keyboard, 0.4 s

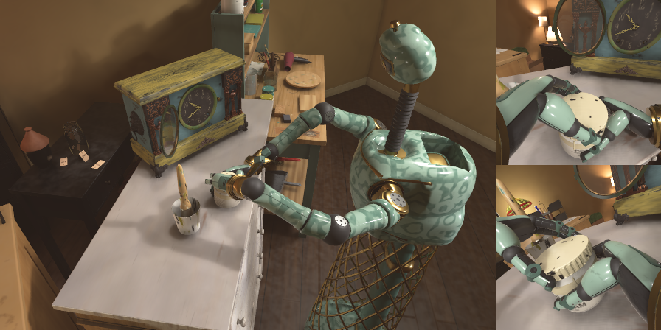R -66 731 753, -22 34 -91, -97 0 24, 70, tips 12 -2 105, 17 80 106, 4 80 106. L -63 686 759, 12 71 69, 98 3 -20, 69, tips 11 3 105, 20 -79 106, 3 -79 106. Camera 760, 0 64 77, 100 0 0

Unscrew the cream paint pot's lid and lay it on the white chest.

R> d2 r1 x16 L> d3 w1 q28 x17 thumb 4 0 0
